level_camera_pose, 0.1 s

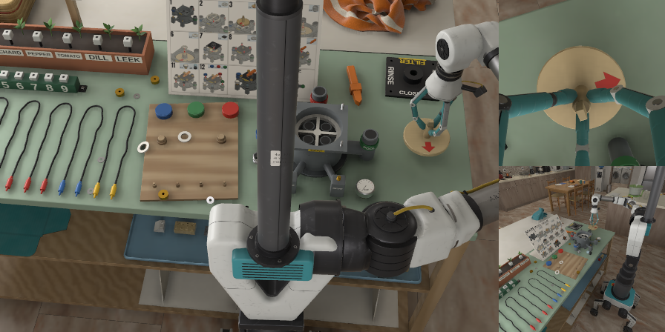R 428 1314 1031, 0 100 1, -78 1 -62, 14, tips 0 -13 199, 10 7 199, -13 8 199. Base. Camera 1411, -2 82 57, 100 2 0
R607829508500600501422501438014t500500500i500500500m500500500 B500500500

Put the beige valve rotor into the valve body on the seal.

R595815508500600501421500438013t500520493i475485488m524485489
